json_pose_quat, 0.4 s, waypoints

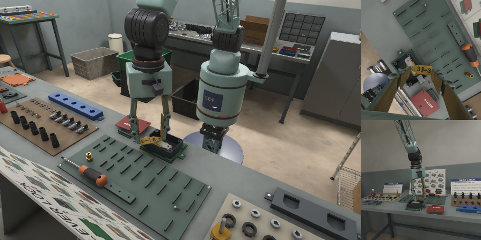R 781 44 926, 0 -1 -100, 75 -66 0, 74. Base. Camera 1243 420 1386, -72 -41 -56, -52 85 5
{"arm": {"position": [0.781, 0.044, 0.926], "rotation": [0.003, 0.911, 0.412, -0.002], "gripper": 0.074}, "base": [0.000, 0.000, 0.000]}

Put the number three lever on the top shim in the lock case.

{"arm": {"position": [0.759, 0.066, 0.929], "rotation": [-0.002, 0.992, 0.128, -0.001], "gripper": 0.069}}
